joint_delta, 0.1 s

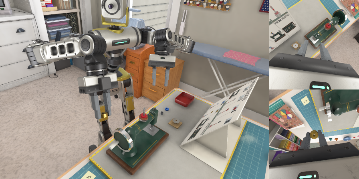R joints 104 50 -83 80 -102 88 -161, 585 -332 1159, 44 -9 -89, -12 98 -16, 27. L joints 90 18 -69 96 -109 86 39, 504 -26 1137, 44 -32 -84, -58 -81 0, 41. Torso joints 446. Base. Camera 967 -491 1519, -68 49 -55, 55 83 6

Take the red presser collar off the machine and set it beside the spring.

R500500500500500500500491 L515404483375479475477500 B500500500
